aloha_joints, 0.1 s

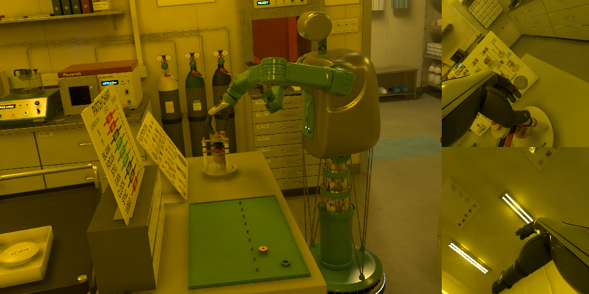R joints 41 70 -81 139 -105 -93 111, 377 -252 347, 93 0 36, -36 0 93, 96, tips 15 -12 123, 21 106 124, 4 106 125. L joints 114 25 -113 104 64 -63 85, 536 72 171, 0 0 -100, -100 8 0, 32, tips 20 -25 124, 24 -72 125, 6 -72 125. Torso joints 329. Base. Camera 594 1918 702, -3 -95 -31, -100 6 -8
[1.998, 0.439, -1.972, 1.821, 1.119, -1.098, 1.475, 0.33, 0.020, -0.025, 0.124, 0.024, -0.072, 0.125, 0.006, -0.072, 0.125, 0.719, 1.225, -1.422, 2.424, -1.839, -1.622, 1.946, 1.00, 0.015, -0.012, 0.123, 0.021, 0.106, 0.124, 0.004, 0.106, 0.125, 0.329, 0.000, 0.000, 0.000]

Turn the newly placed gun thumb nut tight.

[2.004, 0.480, -1.976, 1.866, 1.107, -1.102, 1.480, 0.38, 0.016, -0.021, 0.124, 0.024, -0.072, 0.125, 0.006, -0.072, 0.125, 0.720, 1.224, -1.422, 2.424, -1.838, -1.622, 1.945, 1.00, 0.015, -0.012, 0.123, 0.021, 0.106, 0.124, 0.004, 0.106, 0.125, 0.329, 0.000, 0.000, 0.000]
